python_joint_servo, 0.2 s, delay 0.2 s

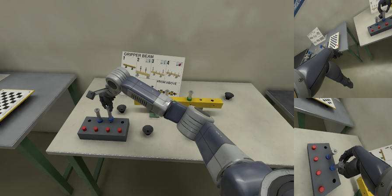R joints 7 72 -60 60 47 -70 19, 655 10 155, 0 0 -100, 91 42 0, 19, tips 15 27 124, 24 61 126, 6 61 125, -10 40 62, -21 39 56. L joints 99 84 -39 103 94 -104 3, 327 454 350, 0 0 -100, -100 0 0, 96, tips 15 12 123, 21 -106 124, 4 -106 125, -13 -107 122, -28 -104 102. Torso joints 574. Base. Head -17 39. Camera 116 -23 626, 74 -23 -63, -29 -96 0
right.servo_j([0.125, 1.264, -1.041, 1.042, 0.818, -1.220, 0.335])
right.gripper.move(0.019)
right.move_thumb(0.015, 0.027, 0.124)
right.move_index(0.024, 0.061, 0.126)
right.move_middle(0.006, 0.061, 0.125)
right.move_ring(-0.010, 0.040, 0.062)
right.move_little(-0.021, 0.039, 0.056)
left.servo_j([1.722, 1.463, -0.677, 1.794, 1.634, -1.821, 0.047])
left.gripper.move(0.096)
left.move_thumb(0.015, 0.012, 0.123)
left.move_index(0.021, -0.106, 0.124)
left.move_middle(0.004, -0.106, 0.125)
left.move_ring(-0.013, -0.107, 0.122)
left.move_little(-0.028, -0.104, 0.102)
torso.move(0.574)
base.move(0.000, 0.000, 0.000)
head.move(-0.295, 0.682)

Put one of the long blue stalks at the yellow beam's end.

right.servo_j([0.213, 1.315, -1.017, 1.142, 0.867, -1.322, 0.335])
right.gripper.move(0.004)
right.move_thumb(0.017, 0.046, 0.119)
right.move_index(0.022, 0.050, 0.122)
right.move_middle(0.005, 0.054, 0.122)
right.move_ring(-0.010, 0.040, 0.058)
right.move_little(-0.021, 0.040, 0.053)
left.servo_j([1.722, 1.464, -0.676, 1.796, 1.635, -1.821, 0.049])
head.move(-0.293, 0.682)
